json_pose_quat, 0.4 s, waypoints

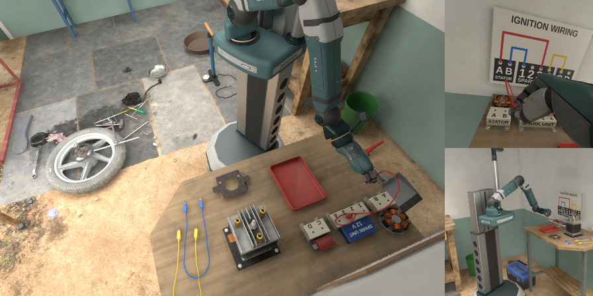R 203 669 928, -24 59 -78, 69 66 29, 0, tips 16 36 124, 17 56 125, 7 45 63. Base. Camera 760 624 1631, -38 -43 -82, -71 71 -5
{"arm": {"position": [0.203, 0.669, 0.928], "rotation": [0.226, -0.330, -0.883, -0.247], "gripper": 0.000, "thumb": [0.016, 0.036, 0.124], "index": [0.017, 0.056, 0.125], "middle": [0.007, 0.045, 0.063]}, "base": [0.000, 0.000, 0.000]}

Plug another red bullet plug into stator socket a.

{"arm": {"position": [0.194, 0.702, 0.927], "rotation": [0.380, -0.432, -0.778, -0.253], "thumb": [0.019, 0.058, 0.115], "index": [0.020, 0.034, 0.115]}}
